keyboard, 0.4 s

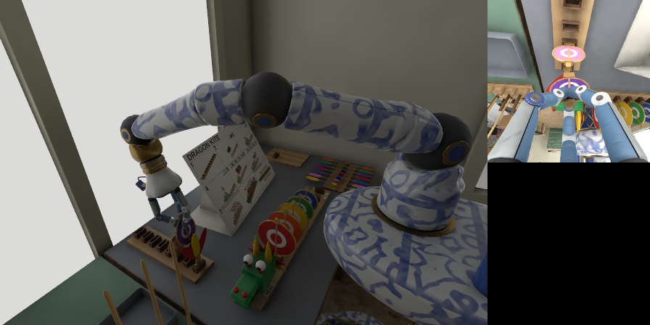R -180 436 516, 30 94 -19, 83 -16 54, 1, tips 0 -8 146, 7 2 146, -10 6 147. Base. Camera 592, -2 46 89, 100 4 0

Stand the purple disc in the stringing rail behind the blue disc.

> d15 r47 w39 k1 q9 j3 x1
